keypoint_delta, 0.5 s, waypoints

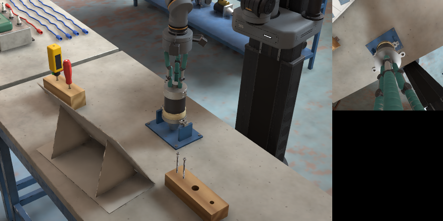R 55 936 1517, 0 100 0, -76 0 65, 25. Base. Camera 1953, 1 57 82, 100 -2 0

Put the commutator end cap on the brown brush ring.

R500502500509500493491500507 B500500500
